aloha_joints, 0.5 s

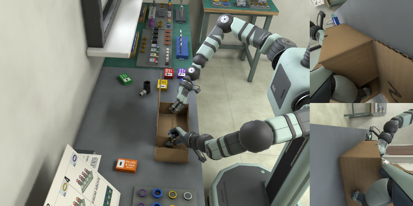R joints 103 44 41 105 -10 -3 -135, 526 -93 29, 59 21 -78, -8 98 20, 3, tips 11 29 103, 18 44 105, 7 45 106, -10 47 102. L joints 108 33 24 110 -30 25 -148, 553 110 33, 84 3 -54, -3 100 1, 0, tips 13 -31 104, 15 -40 103, 5 -37 52, -8 -34 53. Torso joints 654. Base. Camera 585 909 936, 2 -76 -66, -100 -6 3
[1.887, 0.568, 0.413, 1.921, -0.516, 0.432, -2.584, 0.00, 0.013, -0.031, 0.104, 0.015, -0.040, 0.103, 0.005, -0.037, 0.052, -0.008, -0.034, 0.053, 1.799, 0.759, 0.711, 1.835, -0.181, -0.053, -2.363, 0.03, 0.011, 0.029, 0.103, 0.018, 0.044, 0.105, 0.007, 0.045, 0.106, -0.010, 0.047, 0.102, 0.654, 0.000, 0.000, 0.000]

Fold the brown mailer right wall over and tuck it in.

[1.832, 0.560, 0.411, 1.878, -0.561, 0.435, -2.635, 0.00, 0.018, -0.066, 0.081, 0.021, -0.011, 0.080, 0.005, -0.038, 0.053, -0.008, -0.034, 0.050, 1.776, 0.759, 0.706, 1.821, -0.197, -0.058, -2.384, 0.00, 0.017, 0.063, 0.084, 0.016, 0.023, 0.093, 0.004, 0.031, 0.098, -0.010, 0.041, 0.100, 0.653, 0.000, 0.000, 0.000]
